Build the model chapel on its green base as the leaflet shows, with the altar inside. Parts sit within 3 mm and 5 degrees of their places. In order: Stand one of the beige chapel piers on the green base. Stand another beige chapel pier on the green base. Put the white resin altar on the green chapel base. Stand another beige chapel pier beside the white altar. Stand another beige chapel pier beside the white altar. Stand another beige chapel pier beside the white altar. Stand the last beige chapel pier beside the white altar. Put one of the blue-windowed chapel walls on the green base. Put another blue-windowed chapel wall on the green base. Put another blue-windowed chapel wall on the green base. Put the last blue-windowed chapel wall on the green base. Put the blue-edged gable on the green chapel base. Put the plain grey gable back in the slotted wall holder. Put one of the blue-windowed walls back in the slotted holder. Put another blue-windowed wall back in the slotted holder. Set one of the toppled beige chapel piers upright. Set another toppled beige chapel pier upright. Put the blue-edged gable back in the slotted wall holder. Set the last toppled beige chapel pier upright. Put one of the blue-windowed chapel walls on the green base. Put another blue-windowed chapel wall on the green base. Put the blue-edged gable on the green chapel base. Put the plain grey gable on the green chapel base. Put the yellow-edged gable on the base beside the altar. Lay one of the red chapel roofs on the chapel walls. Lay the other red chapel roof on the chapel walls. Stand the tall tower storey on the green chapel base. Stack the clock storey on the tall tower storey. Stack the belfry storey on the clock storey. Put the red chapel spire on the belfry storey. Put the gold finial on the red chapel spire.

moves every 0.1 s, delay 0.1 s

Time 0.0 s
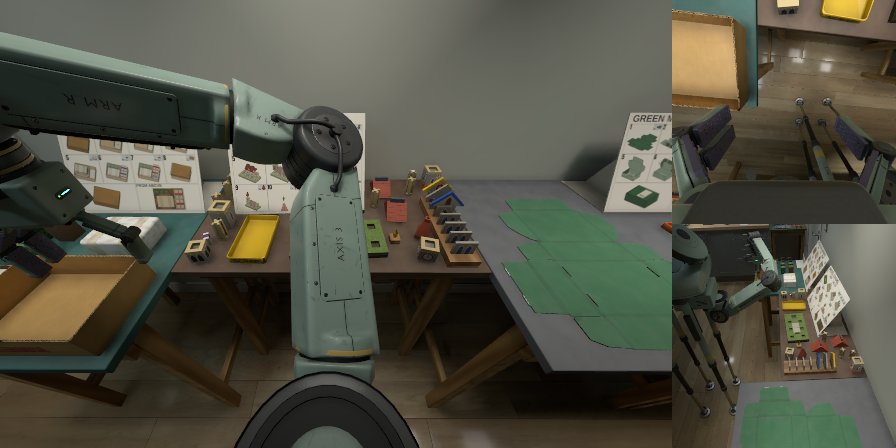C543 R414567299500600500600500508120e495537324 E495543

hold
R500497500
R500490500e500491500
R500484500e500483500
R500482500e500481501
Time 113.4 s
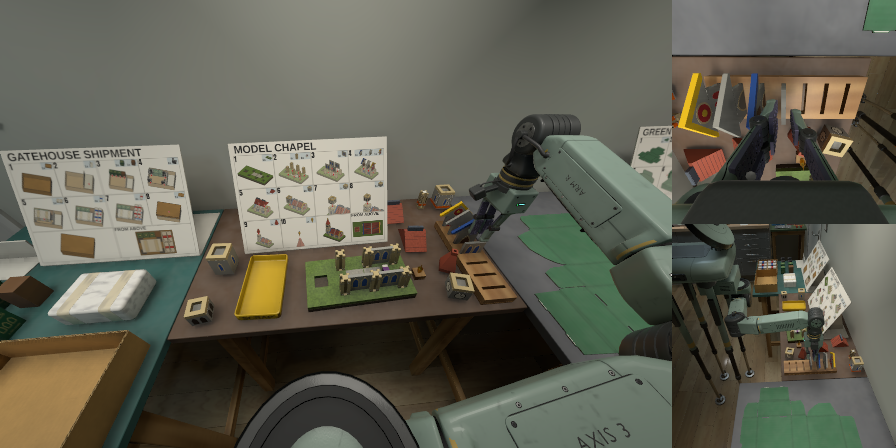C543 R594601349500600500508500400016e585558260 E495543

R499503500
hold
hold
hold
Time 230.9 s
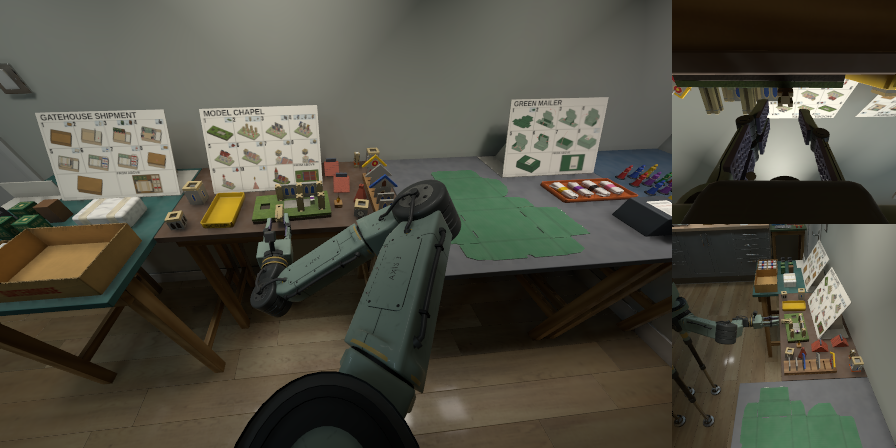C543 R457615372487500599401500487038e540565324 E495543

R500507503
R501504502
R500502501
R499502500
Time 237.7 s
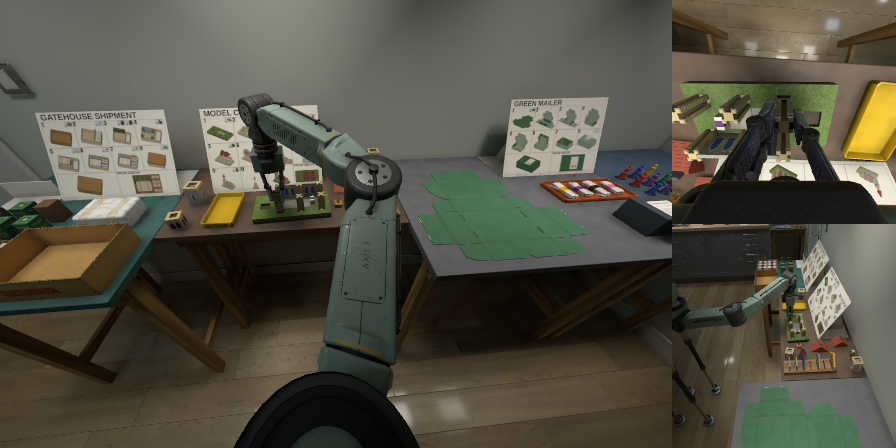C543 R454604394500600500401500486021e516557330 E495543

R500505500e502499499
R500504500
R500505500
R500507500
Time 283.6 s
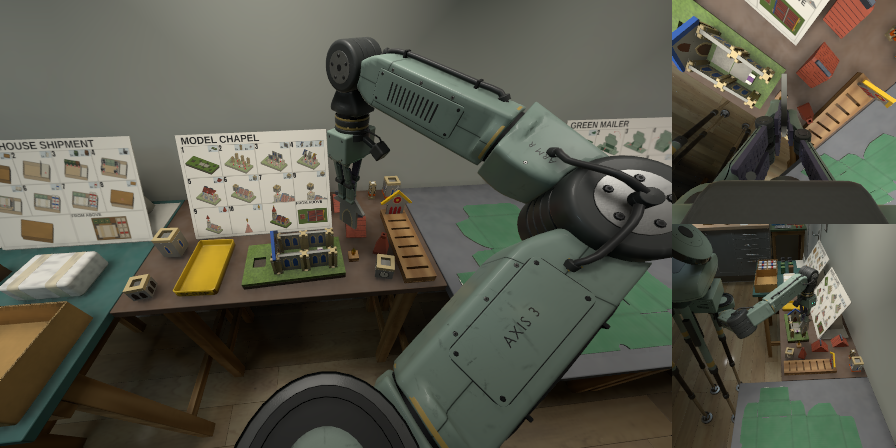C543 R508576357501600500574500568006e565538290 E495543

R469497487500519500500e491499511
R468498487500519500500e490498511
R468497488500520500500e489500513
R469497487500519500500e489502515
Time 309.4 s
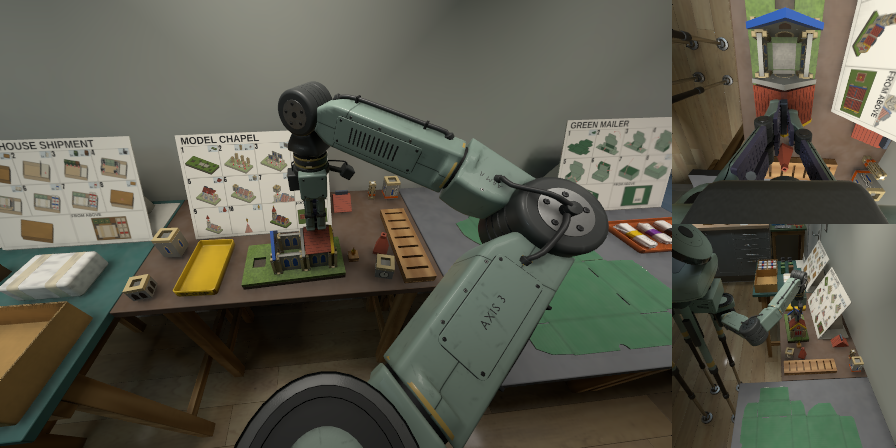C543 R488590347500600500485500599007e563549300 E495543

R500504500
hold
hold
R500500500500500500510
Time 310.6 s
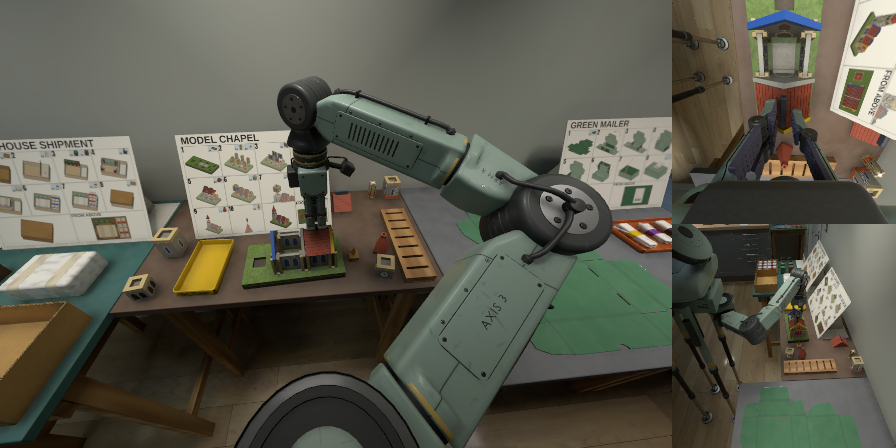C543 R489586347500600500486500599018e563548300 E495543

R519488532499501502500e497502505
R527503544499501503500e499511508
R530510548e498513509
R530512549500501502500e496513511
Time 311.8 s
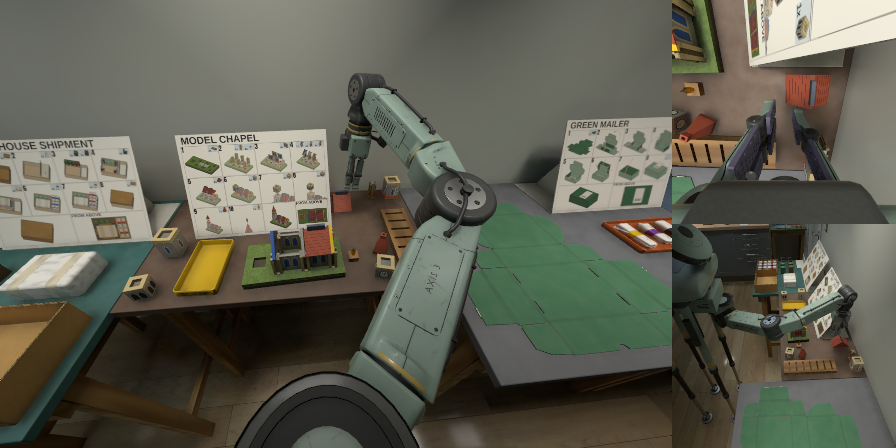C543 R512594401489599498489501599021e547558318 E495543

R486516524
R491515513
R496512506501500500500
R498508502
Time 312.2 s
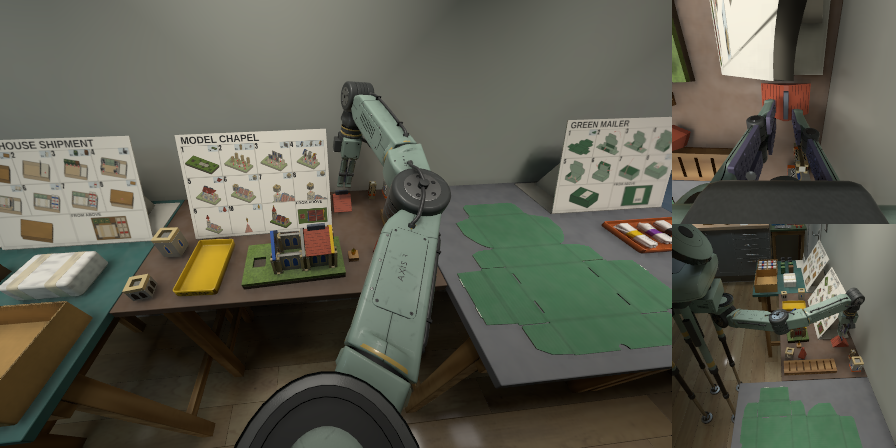C543 R507600410488599498489501599021e534561325 E495543

R499505500
R500503500
hold
hold
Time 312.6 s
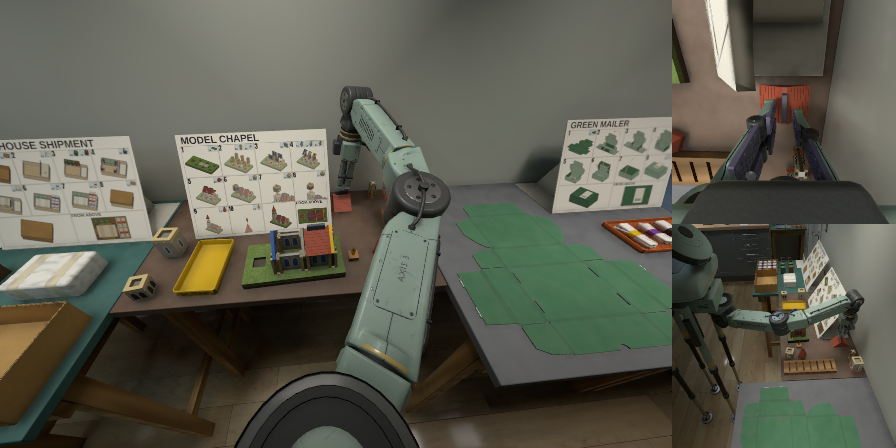C543 R507602410488599498489500599021e535562326 E495543

hold
R499506500
R499511500
R499516501
R499516500
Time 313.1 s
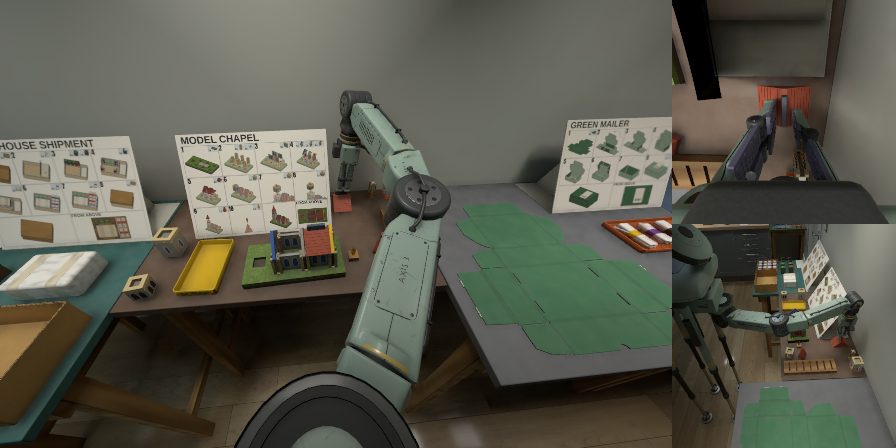C543 R507605410488599499489500599021e535563326 E495543

R499512500
R500506500
hold
R500500500500500500479
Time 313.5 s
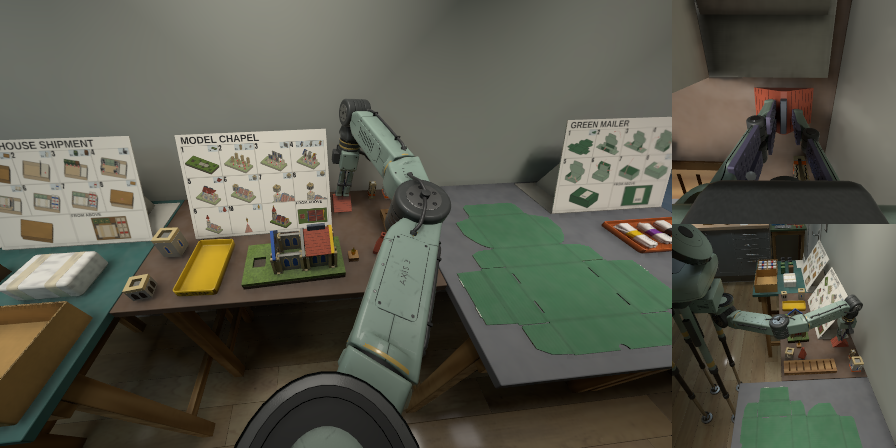C543 R506610411488599498489500599021e536566326 E495543

hold
hold
hold
hold
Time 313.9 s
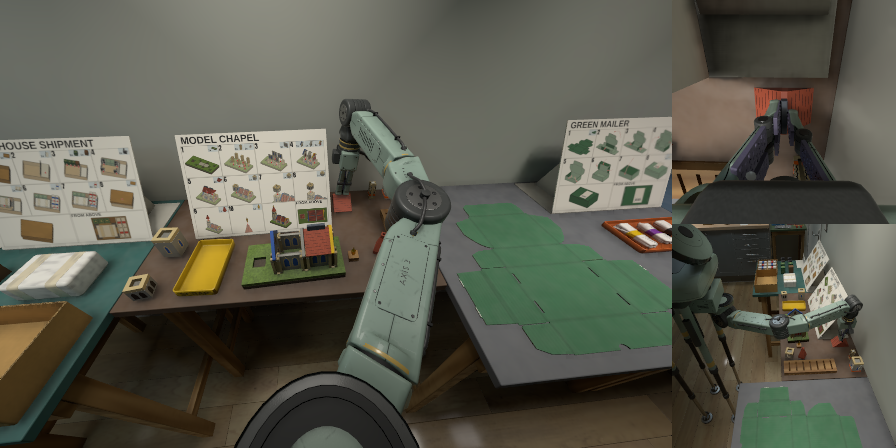C543 R506610411488599498489500599008e536566326 E495543

hold
hold
hold
R500495500
R500487499
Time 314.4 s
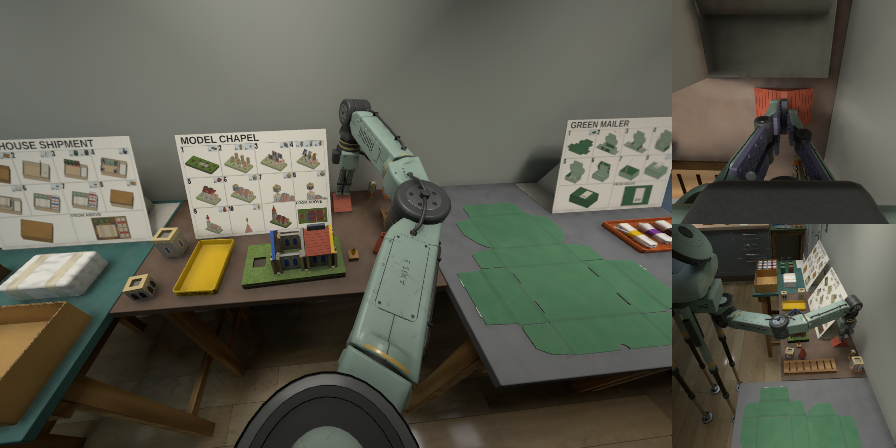C543 R506610411488599498489500599007e536566326 E495543

R500474498e496485499
R503464495e497479496
R511460486e510478489
R518461474500500499500
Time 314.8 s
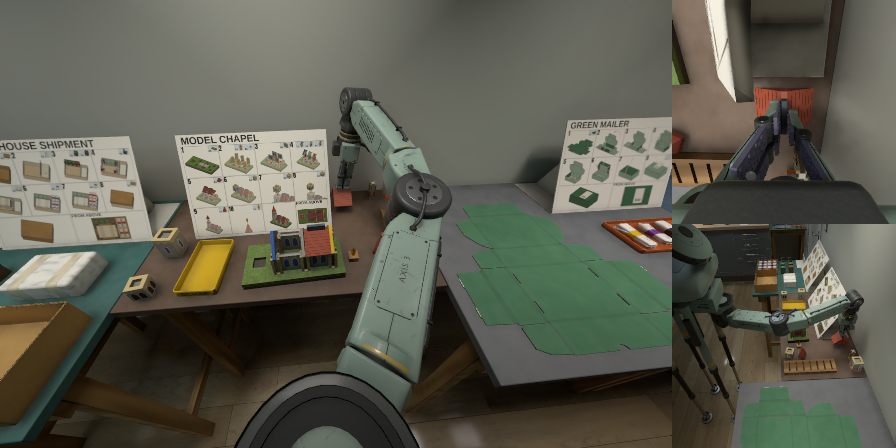C543 R507601410488599499489500599007e535561325 E495543

R518465463500500499500
R511468456500499499500
R501470454500499499500e531485473
R493469454499499498500e522482476
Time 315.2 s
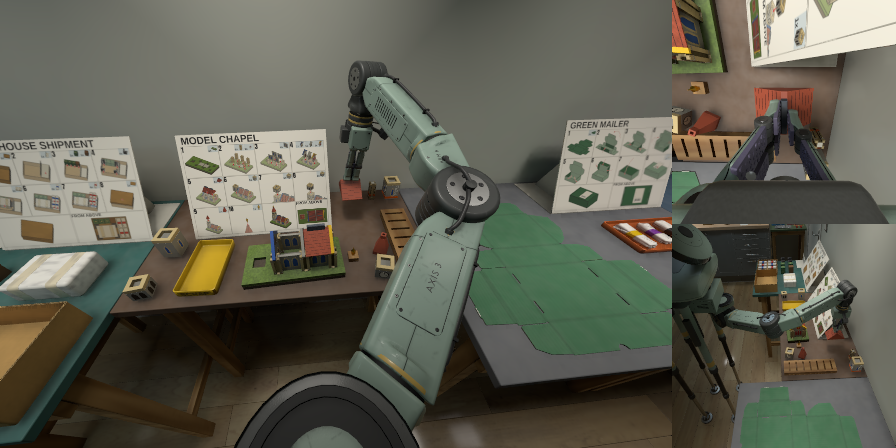C543 R513586396489599500489499599007e548555316 E495543

R483469457e513482481
R474470461499499499500e506483486
R467477463e501485491
R463482463499499499500e498487495
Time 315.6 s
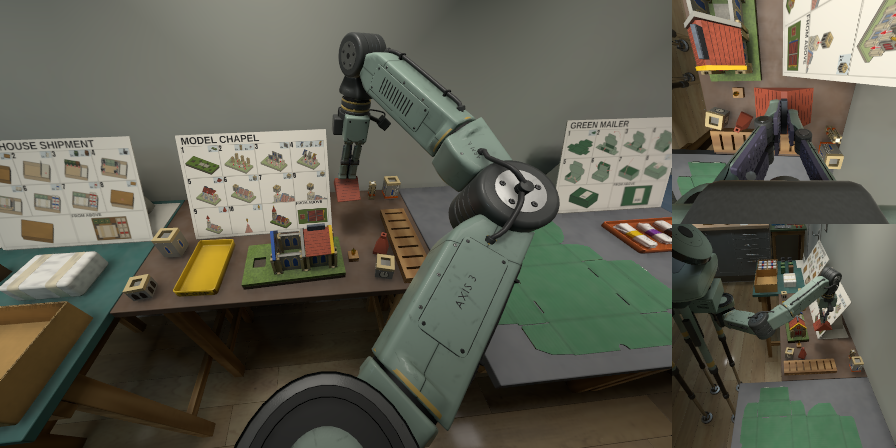C543 R507574379492600500488499599007e555547307 E495543

R460489463e497489497
R460493463500499499500e495489498
R459495462500499499500e493489499
R459494461500499499500e491489500
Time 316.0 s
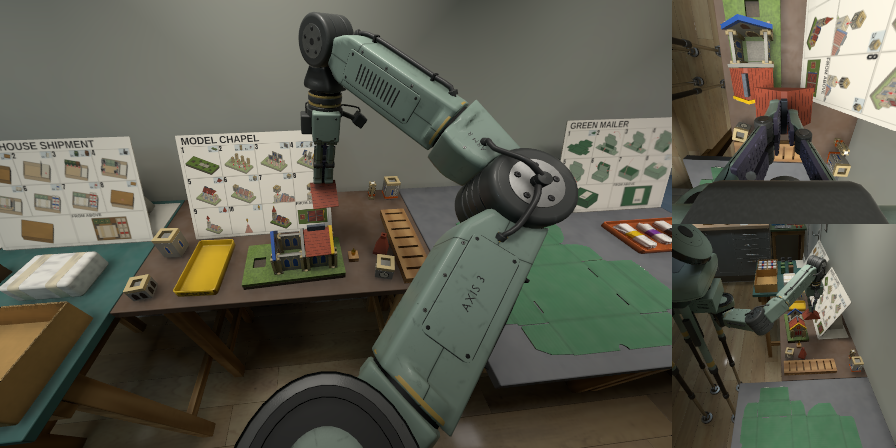C543 R491569364494600500487499599007e554542305 E495543

R461495463499500499500e489488502
R465497467499500499500e489489503
R474504475e492494503
R483511483500499500500
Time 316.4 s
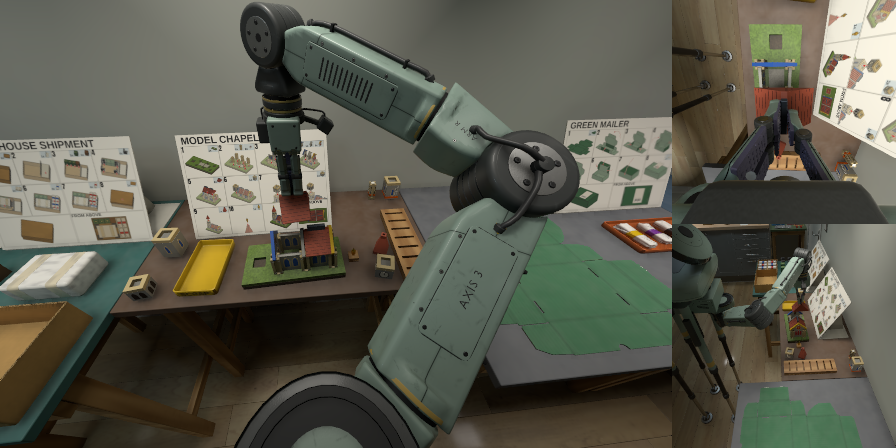C543 R477567350496600500486500599007e550537305 E495543

R492513492
R496511497
R499508499
R499505500
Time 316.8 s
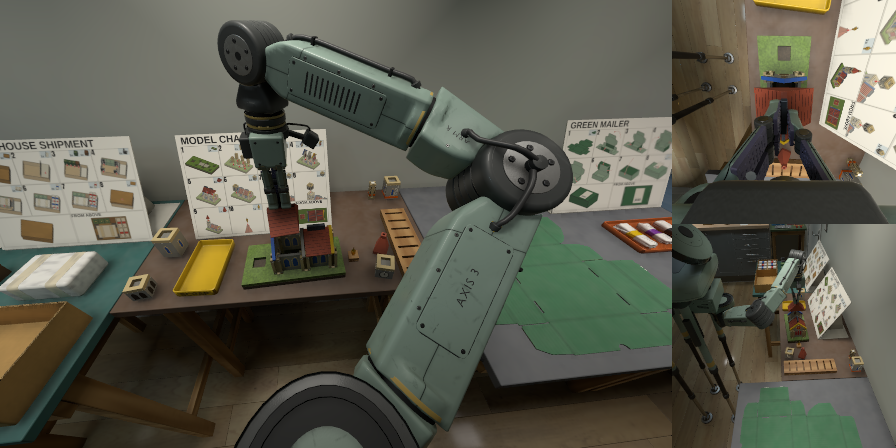C543 R471572344496600500486499599007e550538306 E495543

R500503500
R500502500
R500501500
R500500500
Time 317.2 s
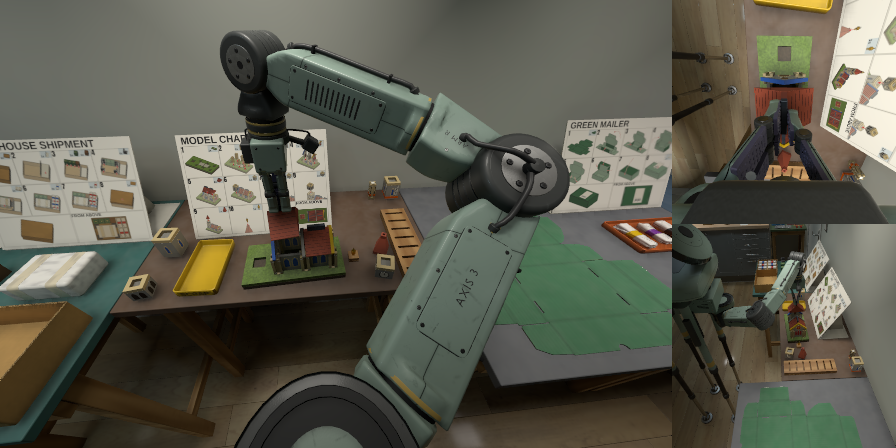C543 R470574344496600500485500599007e551539306 E495543

hold
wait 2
R501504500499501500500
R501508500
R501508500
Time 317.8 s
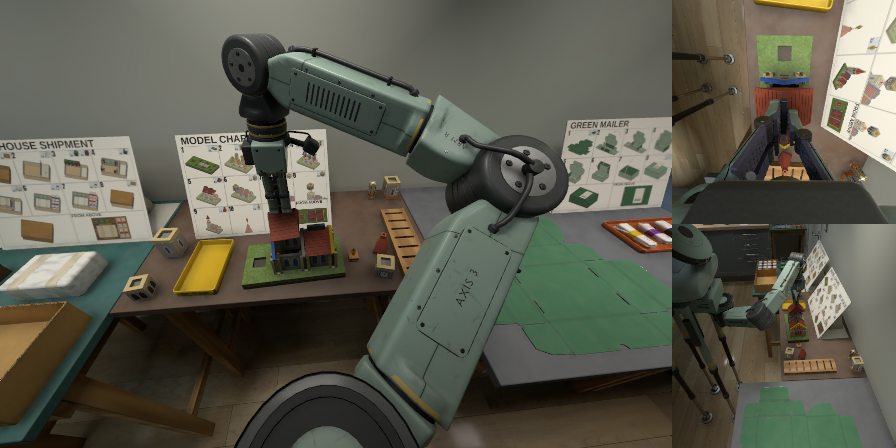C543 R471575344496600499486500599007e551539307 E495543

R500506500
R500505500e501500499
R500504500e501499499
R499502500e500499500
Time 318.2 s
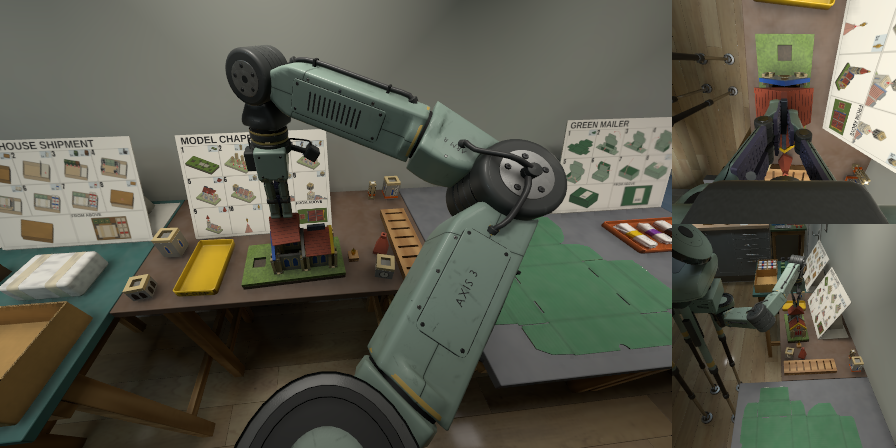C543 R471578344496600499486501599007e551541307 E495543

R498501500
R498501500
R499501500
R500502500
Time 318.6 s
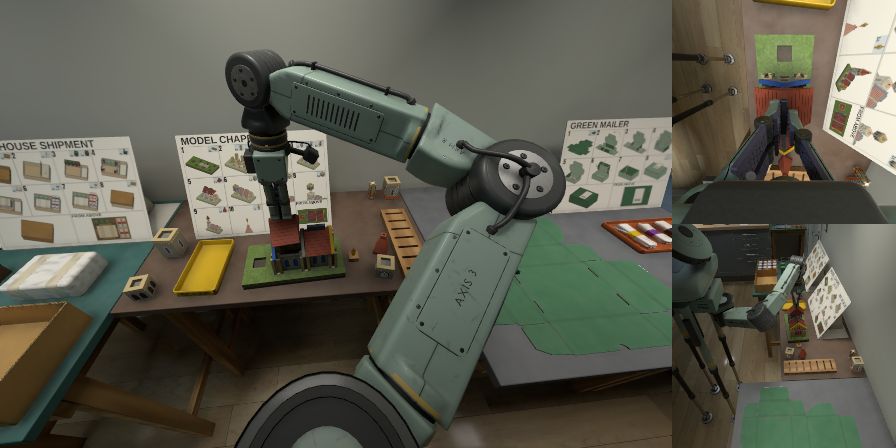C543 R470579344496600499486500599007e551541307 E495543

R500503500500500501500
R502504500500500503500
R503505500499500505500
R504508500499500506500
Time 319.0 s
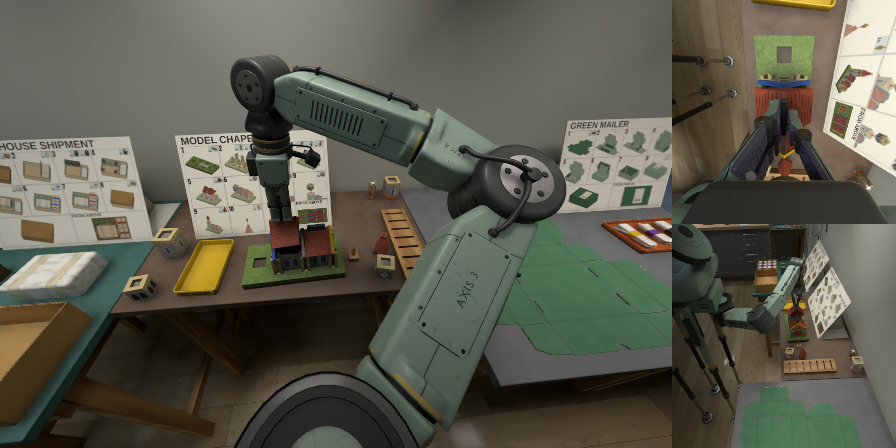C543 R471580344494600499486500599007e552542307 E495543

R503511500499500505500
R502513500499500503500
R501515500e505507499
R501515500
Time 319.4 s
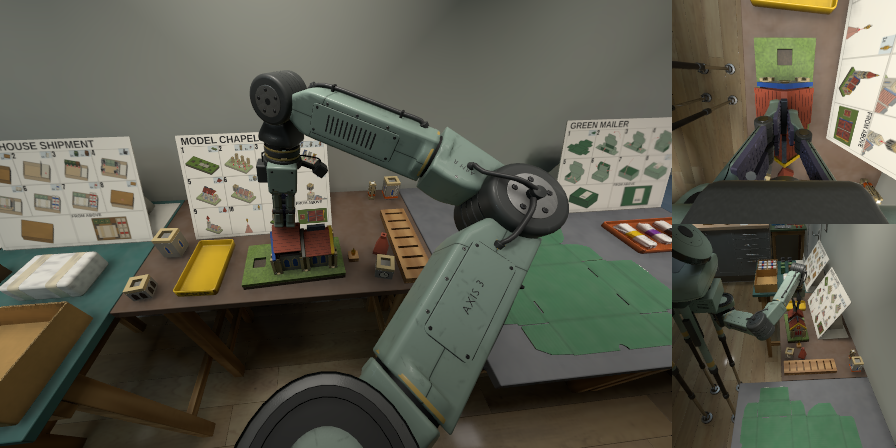C543 R471585344487599497486501599007e557548306 E495543

R500512500
R500509500
R500507500
hold
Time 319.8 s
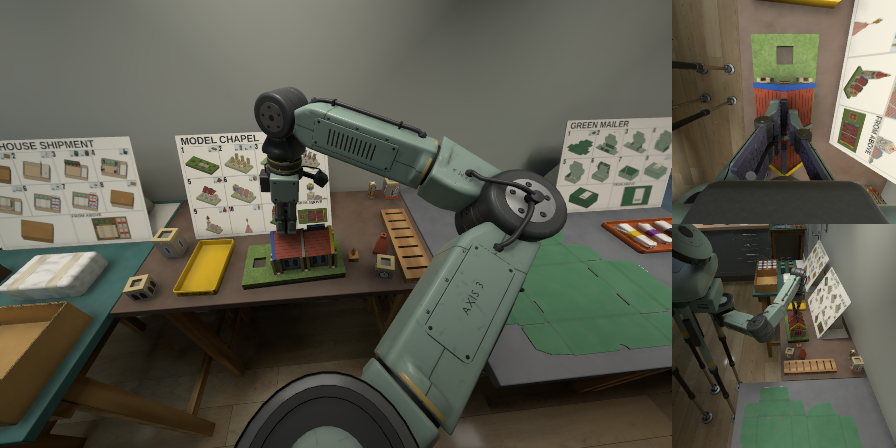C543 R472590344488599497486501599007e558550306 E495543

R500501500
hold
hold
R500501500500500500510
hold
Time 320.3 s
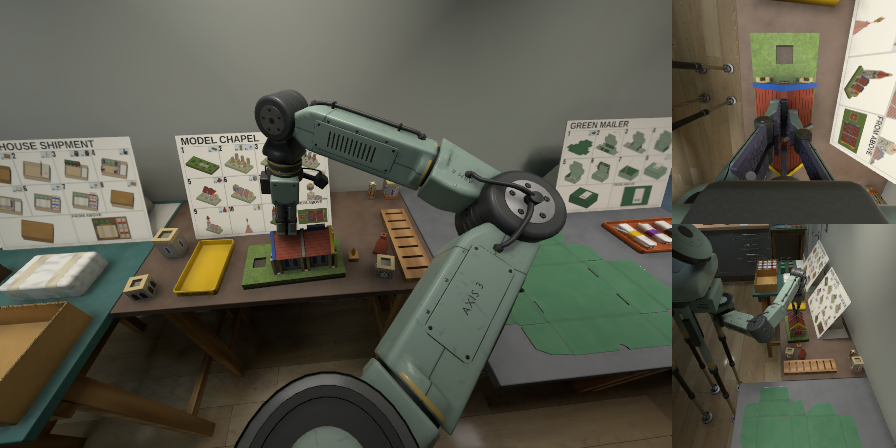C543 R472591344488599498486501599007e558551306 E495543

hold
R500500500
hold
hold
R500497500
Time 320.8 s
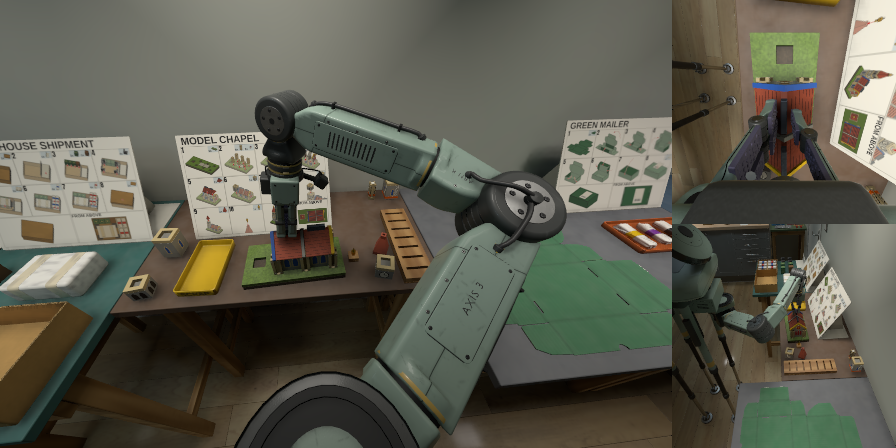C543 R472591344488599498486501599018e558551306 E495543

R500491500
R497481500500500500540e495489499
R492472501500500500540e488483502
R478476502500500499540e479482509
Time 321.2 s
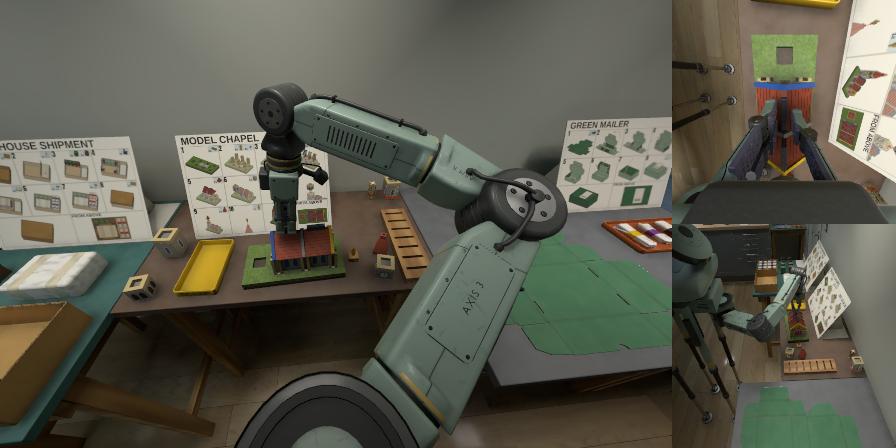C543 R471587344488599498487501599018e557549306 E495543

R460489505501501498540e466484519
R447503506501502498534
R444508507500502498500e451504533
R444509507500502498500e449507531
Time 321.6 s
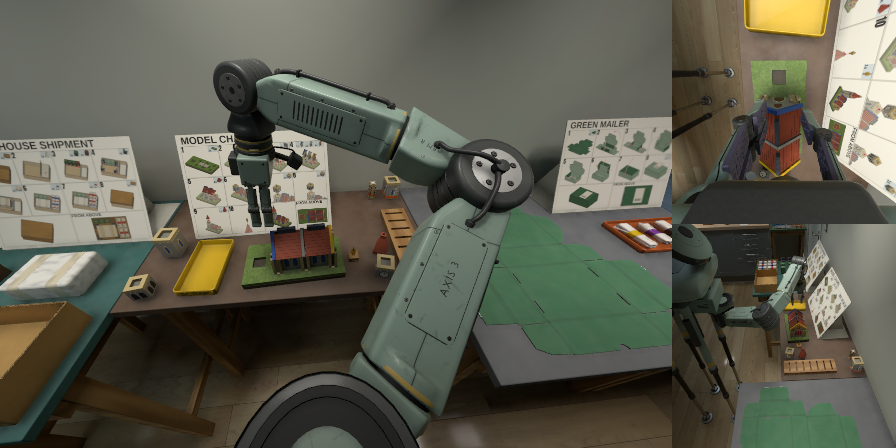C543 R457582346490599498488500599048e544542313 E495543

R444511507501502498500e448503525
R443512507501502498500e448498518
R443511506501502498500
R443511507501502498500
